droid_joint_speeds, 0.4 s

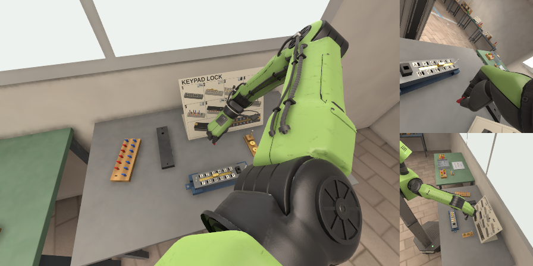R joints -60 109 88 45 32, 358 -409 104, 16 7 -98, 8 99 8, 0, tips 16 37 124, 17 51 125, 7 45 64, -10 43 57. Torso joints 804. Base. Head -46 52. Camera 102 -55 703, 43 -45 -78, -72 -70 0

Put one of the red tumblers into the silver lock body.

[0.00, 0.01, 0.00, 0.00, 0.01, 1.00, 0.000, 0.000, 0.000, 0.000, 0.000, 0.000, 0.000, 0.000, 0.000, 0.000, 0.000, 0.000, 0.000, -0.007, 0.000, -0.175, 0.00, 0.00]
